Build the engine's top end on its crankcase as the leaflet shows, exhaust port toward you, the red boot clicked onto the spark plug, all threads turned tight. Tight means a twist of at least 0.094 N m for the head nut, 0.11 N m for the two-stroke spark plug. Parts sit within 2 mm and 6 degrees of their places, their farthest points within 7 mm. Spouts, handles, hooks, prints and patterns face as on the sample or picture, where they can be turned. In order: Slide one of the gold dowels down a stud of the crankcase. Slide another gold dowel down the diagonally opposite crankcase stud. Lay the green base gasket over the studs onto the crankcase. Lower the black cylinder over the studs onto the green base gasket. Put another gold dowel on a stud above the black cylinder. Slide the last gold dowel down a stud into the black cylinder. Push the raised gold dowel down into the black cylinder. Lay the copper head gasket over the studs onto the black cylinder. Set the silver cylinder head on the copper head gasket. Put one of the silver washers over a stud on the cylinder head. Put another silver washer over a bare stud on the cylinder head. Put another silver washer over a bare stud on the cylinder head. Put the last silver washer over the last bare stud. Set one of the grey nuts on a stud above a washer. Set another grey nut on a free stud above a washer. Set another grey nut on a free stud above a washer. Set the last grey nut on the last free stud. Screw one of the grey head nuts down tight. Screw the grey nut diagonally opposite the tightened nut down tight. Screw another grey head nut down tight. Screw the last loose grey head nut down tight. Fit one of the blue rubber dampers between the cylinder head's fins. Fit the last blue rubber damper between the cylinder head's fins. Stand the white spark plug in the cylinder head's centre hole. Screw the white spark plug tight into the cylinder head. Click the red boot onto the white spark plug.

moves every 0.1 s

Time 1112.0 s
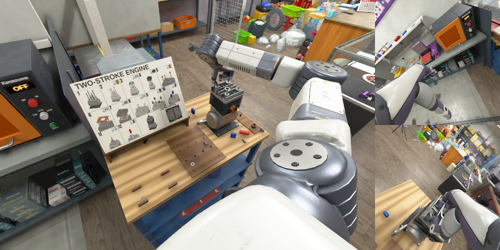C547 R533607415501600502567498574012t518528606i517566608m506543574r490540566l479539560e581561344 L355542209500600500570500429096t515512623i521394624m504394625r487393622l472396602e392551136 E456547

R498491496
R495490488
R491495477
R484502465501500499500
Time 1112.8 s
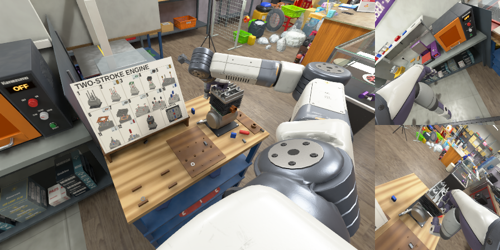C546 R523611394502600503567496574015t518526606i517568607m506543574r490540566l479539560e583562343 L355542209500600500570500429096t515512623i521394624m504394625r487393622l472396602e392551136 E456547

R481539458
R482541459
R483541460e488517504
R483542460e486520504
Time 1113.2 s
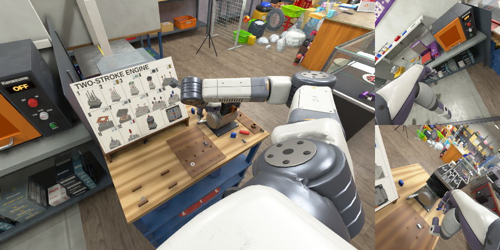C547 R516626378502600503567496574015t518526606i517568607m506543574r490540566l479539560e579568344 L355542209500600500570500429096t515512623i521394624m504394625r487393622l472396602e392551136 E456547

R483542460499500500500e484522504
R483543459
R483541460
R484541461499500501500
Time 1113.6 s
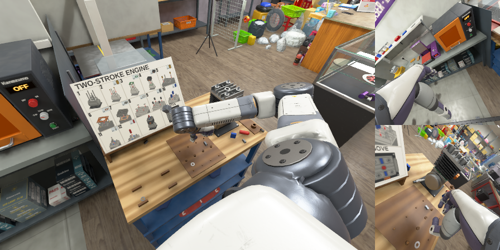C547 R510642362502600502567497574015t518526606i517568607m506543574r490540566l479539560e572578345 L355543209500600500570500429096t515512623i521394624m504394625r487393622l472396602e392551136 E456547

R484540461
R485537465
R487533470
R492530481
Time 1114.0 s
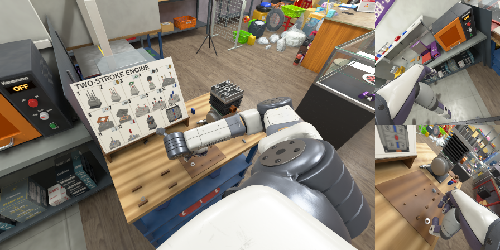C546 R504657349502600502567498574015t518526606i517568607m506543574r490540566l479539560e565590343 L355543209500600500570500429096t515512623i521394624m504394625r487393622l472396602e392551136 E456547

R497527490
R500521497e495507498
R500514500
hold
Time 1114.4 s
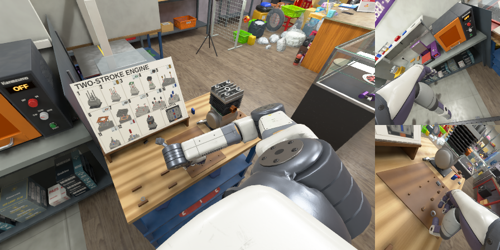C547 R504665346502600502567498574015t518526606i517568607m506543574r490540566l479539560e562594342 L355542209500600500570500429096t515512623i521394624m504394625r487393622l472396602e392551136 E456547

R500502500
hold
hold
hold
R501504501
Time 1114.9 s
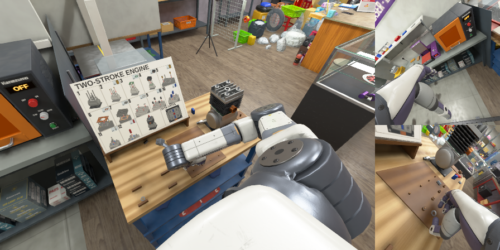C546 R504666346501600502567498574015t518526606i517568607m506543574r490540566l479539560e563594342 L355542209500600500570500429096t515512623i521394624m504394625r487393622l472396602e392551136 E456547

R502507502
R503510502
R502511501
R501510500
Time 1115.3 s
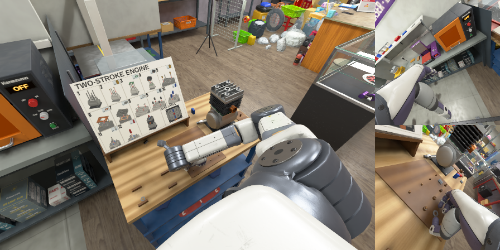C546 R504669347502600501567498574015t518526606i517568607m506543574r490540566l479539560e563595341 L355542209500600500570500429096t515512623i521394624m504394625r487393622l472396602e392551136 E456547

R500508500
hold
R500502500
hold
Rt499499500
hold
Rt500505501i500496501
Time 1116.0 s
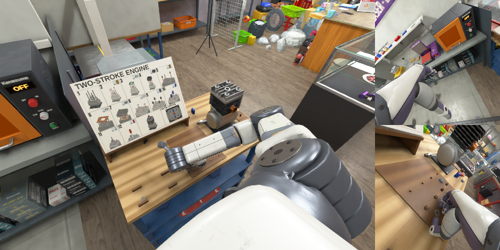C546 R504671347501600502567498574015t517525606i517568607m506543574r490540566l479539560e563595341 L355542209500600500570500429096t515512623i521394624m504394625r487393622l472396602e392551136 E456547

Rt500504501
Ri500495500
Rt500502500i500495500
Rt500502500i500495500
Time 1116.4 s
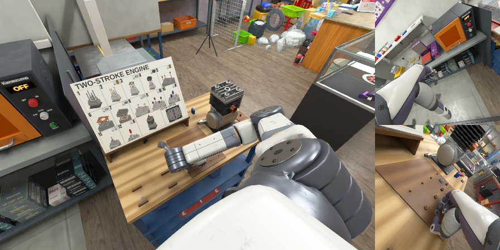C546 R504671347501600502567498574009t517529606i518563608m506543574r490540566l479539560e563595341 L355542209500600500570500429096t515512623i521394624m504394625r487393622l472396602e392551136 E456547

Rt500498500i501495500
Rt500497500i501495500
Ri501495500
Ri500495500
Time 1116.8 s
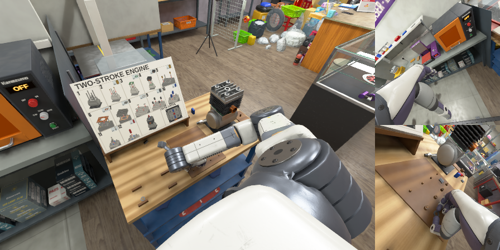C546 R505671347501600502567498574007t517528606i519557608m506543574r490540566l479539560e563595341 L355542209500600500570500429096t515512623i521394624m504394625r487393622l472396602e392551136 E456547

Ri500495500
Rt500501500i500500499
Rt500504499i500498499m500500499r500500499l500500499
Rt501505498i501498498m500500497r500500497l500500497
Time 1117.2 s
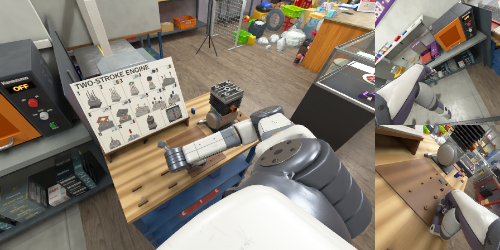C546 R504671347501600502567498574006t517528606i519556608m506543574r490540566l479539559e563595341 L355542209500600500570500429096t515512623i521394624m504394625r487393622l472396602e392551136 E456547

Ri501496498
Rm500500497r500500497l501500497
Rm500500497r500500497
Rm500500497l501501498
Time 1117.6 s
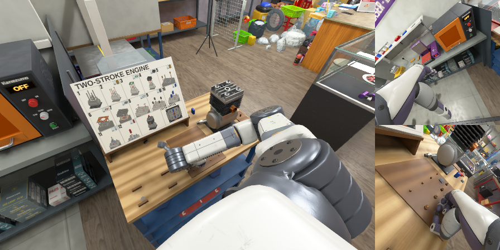C546 R504671347501600502567498574006t518530607i519557608m507544570r490540562l479539556e563595341 L355542209500600500570500429096t515512623i521394624m504394625r487393622l472396602e392551136 E456547

Rt500502499m500500497r500500497l500500498
hold
R500500500m500500497r500501498l500501498
R500497501
